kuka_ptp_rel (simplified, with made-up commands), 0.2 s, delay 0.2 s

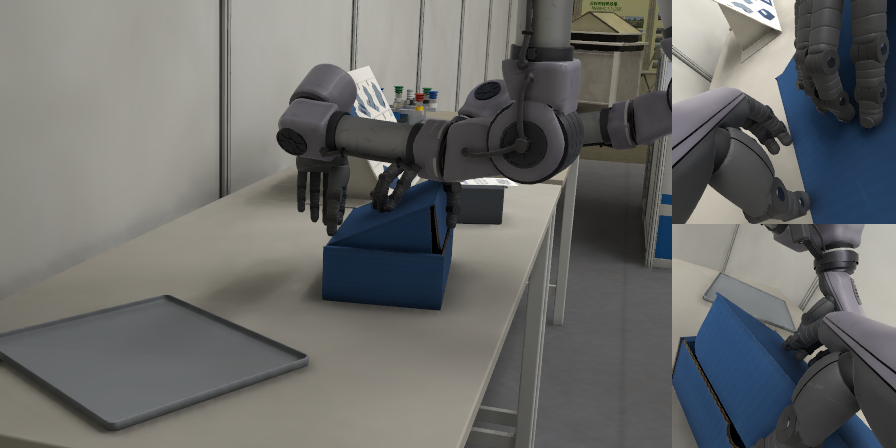R joints -30 -5 108 -129 63 107, 259 -9 931, 3 33 -94, 58 77 29, 96, tips 16 -11 122, 26 107 124, 5 107 125, -16 106 122, -39 101 104. L joints -7 -2 100 -149 76 113, 370 64 916, 1 1 -100, -45 89 1, 50, tips 15 -15 125, 23 -79 125, 5 -80 125, -14 -79 122, -35 -80 109. Torso joints 617. Base. Camera -268 1232 1242, 46 -85 -24, -88 -48 3

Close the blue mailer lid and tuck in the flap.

R: GRIP(86.7)
R: SET_thumb({thumb_x -1.2, thumb_y 0.2, thumb_z 0.1})
L: GRIP(50.7)
L: SET_thumb({thumb_x 0.1, thumb_y 1.2, thumb_z -0.1})
